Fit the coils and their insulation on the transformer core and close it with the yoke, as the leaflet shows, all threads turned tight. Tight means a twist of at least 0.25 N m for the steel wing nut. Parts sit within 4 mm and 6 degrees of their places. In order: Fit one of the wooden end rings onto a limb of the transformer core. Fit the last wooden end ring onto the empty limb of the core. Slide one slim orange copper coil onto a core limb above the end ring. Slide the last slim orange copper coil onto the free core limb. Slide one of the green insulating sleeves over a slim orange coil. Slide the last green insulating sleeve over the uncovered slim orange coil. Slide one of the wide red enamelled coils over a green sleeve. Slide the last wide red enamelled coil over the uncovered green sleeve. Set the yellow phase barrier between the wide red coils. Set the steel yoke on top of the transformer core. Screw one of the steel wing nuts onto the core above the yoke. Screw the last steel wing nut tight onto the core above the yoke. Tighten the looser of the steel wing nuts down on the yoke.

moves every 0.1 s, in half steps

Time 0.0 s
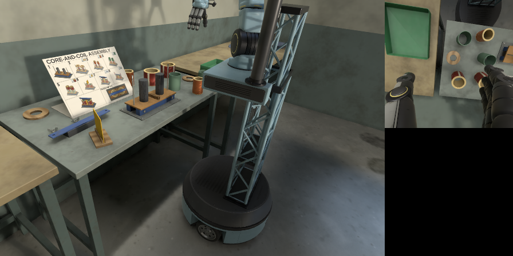C533 R522565677500600499449499414152t500408676i530590678m500590678r470590678e565445581

hold
R499506498500504500500t500503500i500497500m500497500r500497500
R495514496500510500500t500507500i500493500m500493500r500493500
R490532494500520500500t500510500i500490500m500490500r500490500
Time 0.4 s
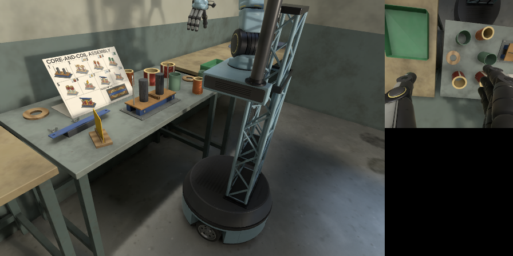C533 R522567676500600499445499417149t500412677i530585679m500585679r470585679e565445581

R485552492500532500500t500511500i500489500m500489500r500489500
R482572491500542500500i500495500m500495500r500495500
R481586489501550502500t500503501
R483594489501556502500t500495499
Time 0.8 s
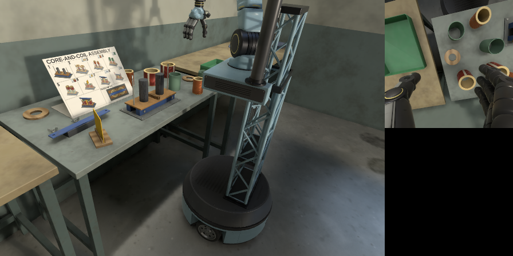C533 R518583674500600499421499439134t500420677i530578679m500578679r470578679e561447587

R484596490501556502500t500498499i500497499m500497499r500497499
R485598492501556502500t500503499
R489598492501556502500t500506500
R490596494501556502500t500511502i500496501m500496501r500496501
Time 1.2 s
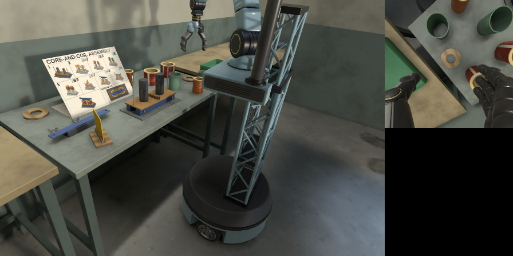C533 R515604672499600500403499477129t500422676i530574678m500574678r470574678e554453596

R490598494501554502500t500500499i500500501m500500501r500500501
R491598496500554500500t500501500i500499500m500499500r500499500
R494598496500556500500t500498499i500502500m500502500r500502500
R495596496501556502500
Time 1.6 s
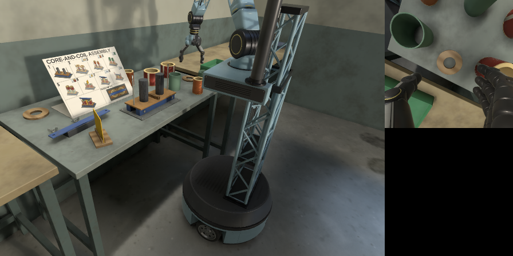C533 R513625671499600500402499518127t500424676i530574678m500574678r470574678e544461606

R498596496501554502500i500501500m500501500r500501500
R499588498501546502500
R497578499501538502500
R499556498503526501500
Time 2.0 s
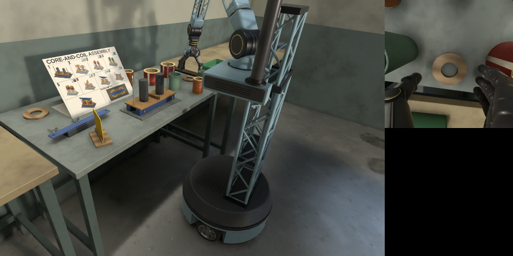C533 R513643671498600500413499549128t500424676i530574678m500574678r470574678e535472616

R500534500502514499500
R500514500500506500500
R500506500
R500502500
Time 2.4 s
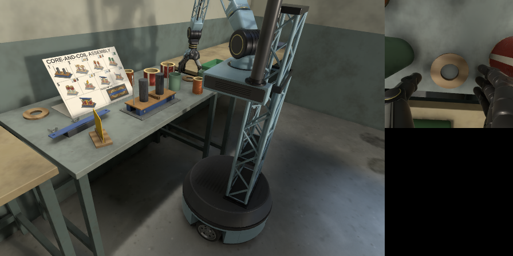C533 R513647671499600500415499553128t500424676i530574678m500574678r470574678e533475618

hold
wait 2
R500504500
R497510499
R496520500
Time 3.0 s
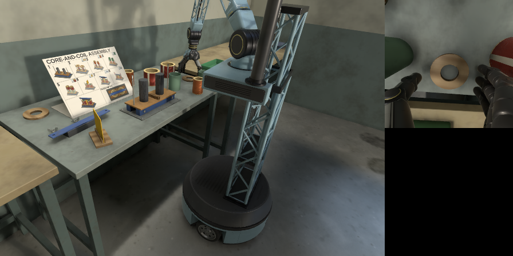C533 R513648671499600501415498553128t500424676i530574678m500574678r470574678e533476619

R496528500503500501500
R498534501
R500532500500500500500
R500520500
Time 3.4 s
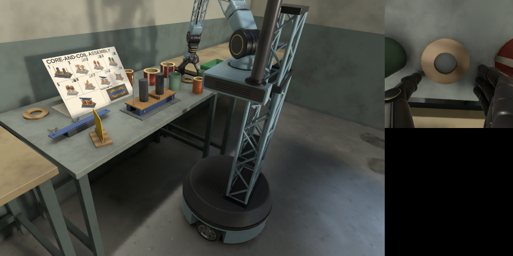C533 R512654671498600501415498553128t500424676i530574678m500574678r470574678e531480622

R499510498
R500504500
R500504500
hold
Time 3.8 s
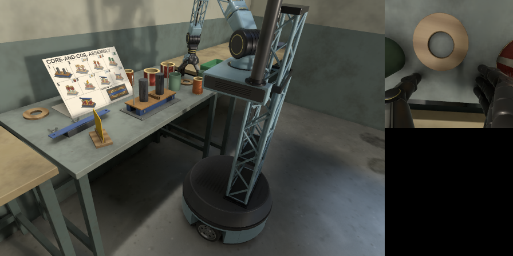C533 R512655671499600501415499553128t500423676i530574678m500574678r470574678e530481623

hold
R500494500
R500480500501502502500
R501456497501506502500
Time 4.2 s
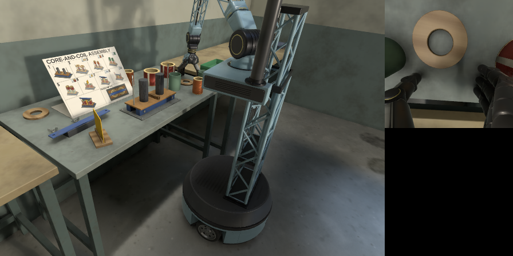C533 R512654671499600501415499553128t500423676i530574678m500574678r470574678e530480622

R501432497501510502500
R498412496501516502500
R498400492500520500500
R496400484500522500500
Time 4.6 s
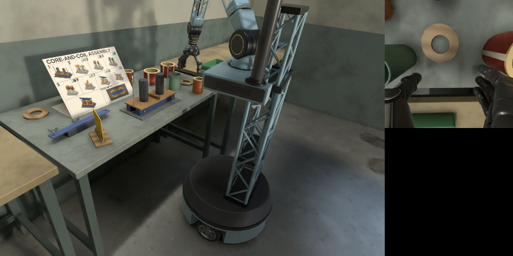C533 R512636670498600502422497562128t500423676i530574678m500574678r470574678e534468610

R491414473500522500500
R488452463497524499500
R486492460497524499500
R487542457499524498500
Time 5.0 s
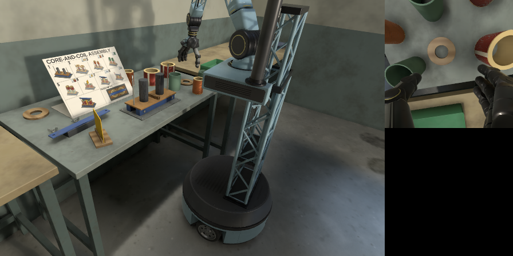C533 R510625663498600502433498575128t500423676i530574678m500574678r470574678e533460599

R490574463500522500500
R490588471500520500500
R494580483500518500500
R497556490500512500500
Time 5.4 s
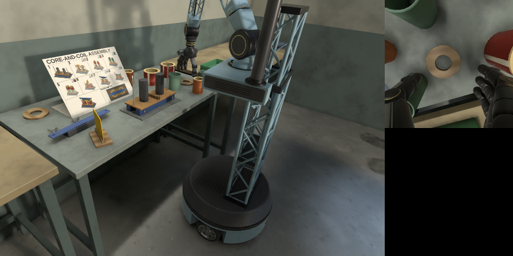C533 R508642657499600502446498584128t500423676i530574678m500574678r470574678e525468605

R500532496500508500500
R500514500
R500508500
hold
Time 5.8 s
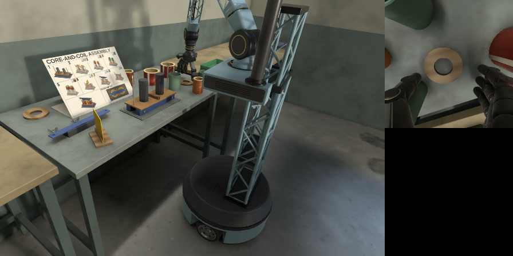C533 R507646657500600502449498586128t500423676i530574678m500574678r470574678e523472608

hold
hold
R498500496
R498504492
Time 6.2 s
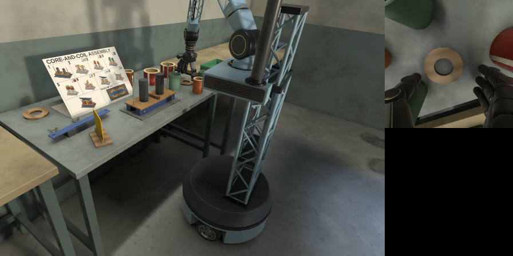C533 R507647656499600502449498586128t500423676i530574678m500574678r470574678e523472608

R496508484
R494514480
R494522480
R494530485
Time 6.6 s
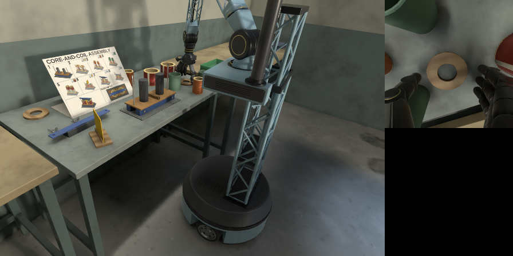C533 R506650652499600502449498586128t500423676i530574678m500574678r470574678e521473608

R497532490
R500528496
R499520498
R500510500
